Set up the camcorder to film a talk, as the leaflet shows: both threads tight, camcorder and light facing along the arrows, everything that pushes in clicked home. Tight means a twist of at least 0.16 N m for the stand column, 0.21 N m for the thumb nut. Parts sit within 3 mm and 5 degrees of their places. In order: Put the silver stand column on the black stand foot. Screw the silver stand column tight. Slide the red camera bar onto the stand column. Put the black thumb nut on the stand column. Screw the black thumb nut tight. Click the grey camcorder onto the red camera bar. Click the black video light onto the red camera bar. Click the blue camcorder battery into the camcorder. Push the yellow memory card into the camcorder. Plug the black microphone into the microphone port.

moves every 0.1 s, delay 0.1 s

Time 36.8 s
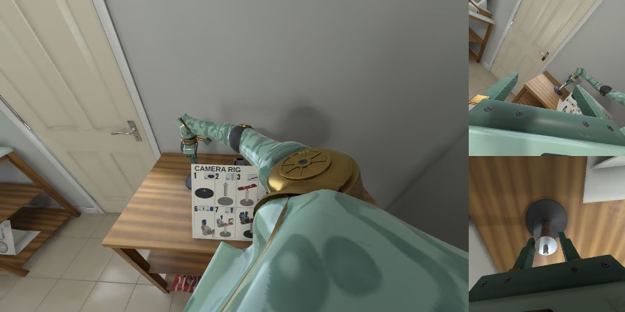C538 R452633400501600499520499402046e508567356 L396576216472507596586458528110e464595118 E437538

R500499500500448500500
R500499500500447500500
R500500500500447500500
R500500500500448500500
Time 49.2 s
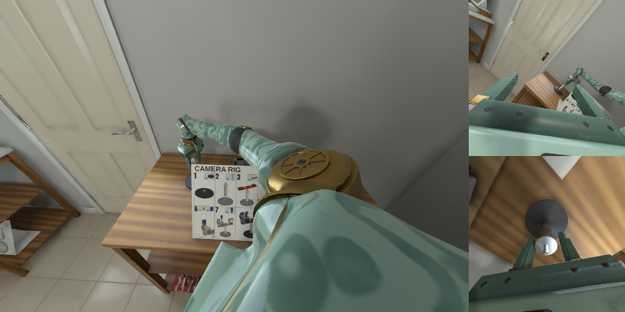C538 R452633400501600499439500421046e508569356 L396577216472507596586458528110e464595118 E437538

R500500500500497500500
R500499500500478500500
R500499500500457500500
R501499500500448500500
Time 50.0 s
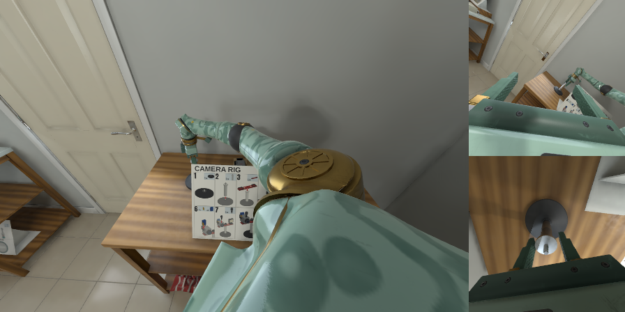C538 R452633400501600499539499408046e508566357 L396577216472507596586458528110e464595118 E437538

R500500500500448500500
R500499500500448500500
R500499500500448500500
R500499500500447500500
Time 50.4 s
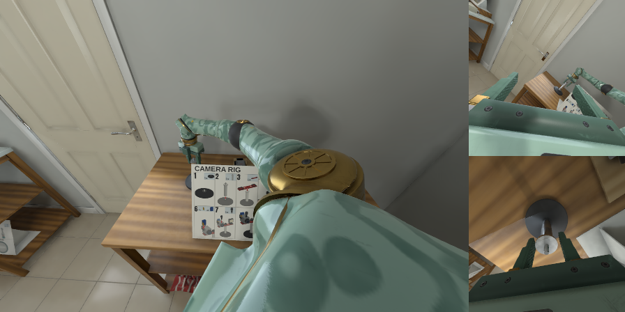C538 R452633400501600499594499465046e508564357 L396577216472507596586458528110e464595118 E437538

R501500499500447500500
R501500500500447501500
R500499500500448501500
R500499500500447500500e499500500
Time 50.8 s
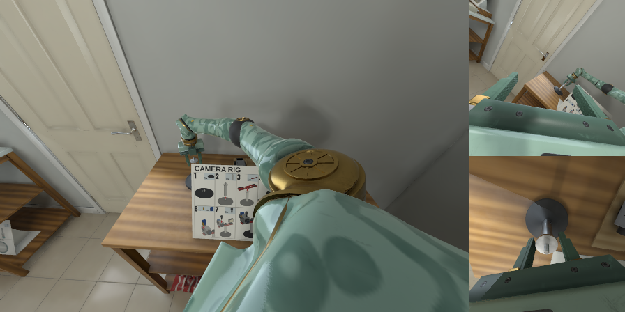C538 R452633400500600499590500544046e508563358 L396577216472507596586458528110e464595118 E437538

R500500500500448500500
R500500500500447500500
R501499500500448500500
R501500500500447500500
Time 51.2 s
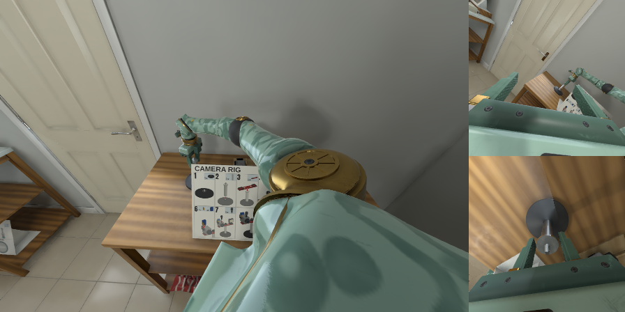C538 R452634400500600499539501592046e508562358 L396577216472507596586458528110e464595118 E437538

R500500500500448500500
R500500499500447500500
R500499500500451500500
R500499500500471500500
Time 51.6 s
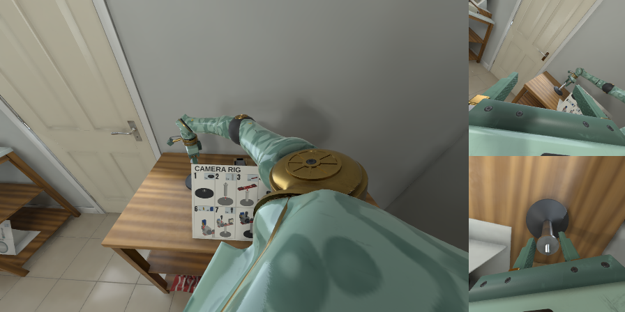C538 R452634400501600499451501587046e508561358 L396577216472507596586458528110e464595118 E437538

R500500499500491500500
hold
R501500500500500500460
R500499500500500500460
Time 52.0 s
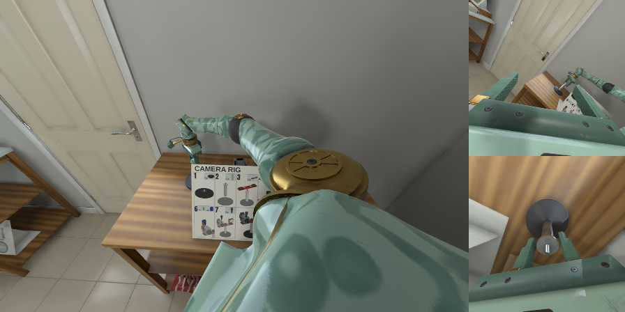C538 R452634400501600499437501578043e508560358 L396577216472507596586458528110e464595118 E437538

R500499499500500500463
R501499499
hold
hold
R501499499500522500500
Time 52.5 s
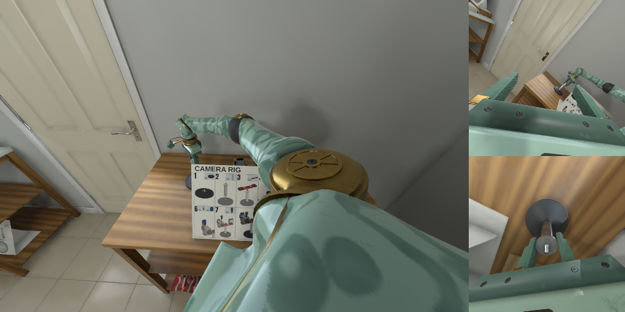C538 R452634400501600499437501577037e508560358 L396577216472507596586458528110e464595118 E437538

R501499499500543500500
R501499499500550500500
R501499499500551500500
R501499499500552500500
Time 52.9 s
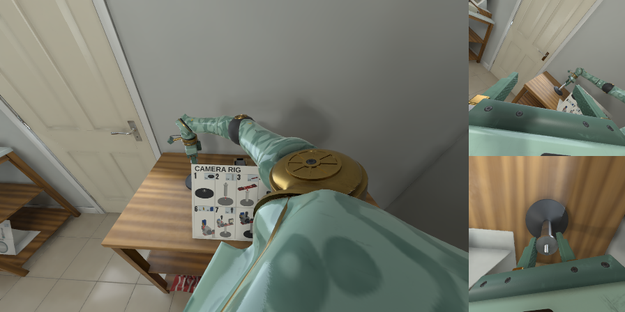C538 R452634400501600499482501598037e508561358 L396577216472507596586458528110e464595118 E437538

R501499499500550500500
R501499499500551500500
R501499499500551500500
R501499499500552500500
